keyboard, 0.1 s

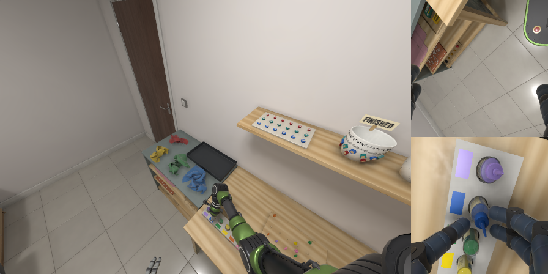R 65 981 365, 3 99 10, 40 -10 91, 20, tips 0 -19 145, 12 18 147, -12 18 146. L -217 833 42, 3 88 48, -4 48 -88, 126, tips 0 75 145, 12 -74 147, -12 -74 147. Base. Camera 1845, 0 65 76, 100 0 0

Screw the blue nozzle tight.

R> d1 w1 q12
